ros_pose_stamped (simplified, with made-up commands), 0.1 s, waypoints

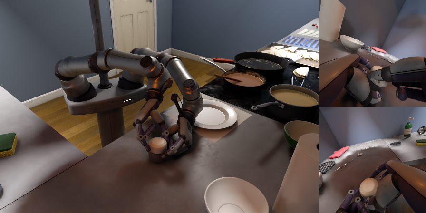R 762 -50 51, 70 9 -71, 4 -100 -8, 26, tips 15 16 137, 26 87 138, 6 32 78, -11 28 71. L 774 -42 19, 0 -89 -46, -99 6 -12, 28, tips 16 -15 137, 26 -86 138, 5 -32 79, -11 -28 71. Camera 1311 -328 564, -76 40 -52, 47 88 0
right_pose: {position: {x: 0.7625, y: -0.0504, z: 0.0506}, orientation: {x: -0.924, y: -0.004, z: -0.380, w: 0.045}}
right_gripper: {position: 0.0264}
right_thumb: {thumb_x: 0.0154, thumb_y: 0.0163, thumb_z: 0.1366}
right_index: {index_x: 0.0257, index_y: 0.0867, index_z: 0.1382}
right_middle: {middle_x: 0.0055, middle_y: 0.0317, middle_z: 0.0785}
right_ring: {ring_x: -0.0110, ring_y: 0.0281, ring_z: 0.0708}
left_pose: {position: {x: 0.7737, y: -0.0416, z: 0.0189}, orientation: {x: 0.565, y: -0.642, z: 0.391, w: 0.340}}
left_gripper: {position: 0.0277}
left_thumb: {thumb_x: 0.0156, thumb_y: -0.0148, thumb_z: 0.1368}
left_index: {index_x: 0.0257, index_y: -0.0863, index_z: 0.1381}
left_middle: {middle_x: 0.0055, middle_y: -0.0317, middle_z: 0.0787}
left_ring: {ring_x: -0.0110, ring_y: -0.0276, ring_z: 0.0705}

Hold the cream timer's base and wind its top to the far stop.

right_pose: {position: {x: 0.7625, y: -0.0496, z: 0.0493}, orientation: {x: -0.924, y: -0.004, z: -0.379, w: 0.043}}
right_gripper: {position: 0.0112}
right_thumb: {thumb_x: 0.0204, thumb_y: 0.0403, thumb_z: 0.1326}
right_index: {index_x: 0.0237, index_y: 0.0607, index_z: 0.1322}
right_middle: {middle_x: 0.0055, middle_y: 0.0318, middle_z: 0.0785}
right_ring: {ring_x: -0.0109, ring_y: 0.0283, ring_z: 0.0706}
left_pose: {position: {x: 0.7737, y: -0.0414, z: 0.0189}, orientation: {x: 0.565, y: -0.641, z: 0.393, w: 0.340}}
left_gripper: {position: 0.0120}
left_thumb: {thumb_x: 0.0212, thumb_y: -0.0518, thumb_z: 0.1278}
left_index: {index_x: 0.0227, index_y: -0.0484, index_z: 0.1261}
left_middle: {middle_x: 0.0055, middle_y: -0.0318, middle_z: 0.0787}
left_ring: {ring_x: -0.0109, ring_y: -0.0276, ring_z: 0.0704}
